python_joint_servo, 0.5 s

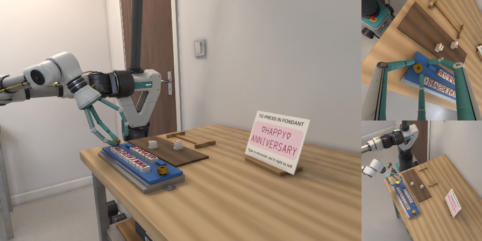R joints 119 91 -92 123 -66 74 -155, 466 -245 56, 18 48 -86, 97 3 22, 46, tips 0 -30 200, 25 15 199, -26 14 200. Torso joints 144. Camera 1302 -502 268, -84 52 -19, 53 85 -4
arm.servo_j([2.073, 1.593, -1.601, 2.139, -1.155, 1.294, -2.702])
arm.gripper.move(0.046)
arm.move_thumb(0.000, -0.030, 0.200)
arm.move_index(0.025, 0.015, 0.199)
arm.move_middle(-0.026, 0.014, 0.200)
torso.move(0.144)

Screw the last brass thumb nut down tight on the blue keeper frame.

arm.servo_j([2.162, 1.395, -1.613, 2.127, -1.281, 1.515, -2.598])
arm.move_thumb(0.000, -0.029, 0.200)
arm.move_index(0.025, 0.015, 0.200)
torso.move(0.145)
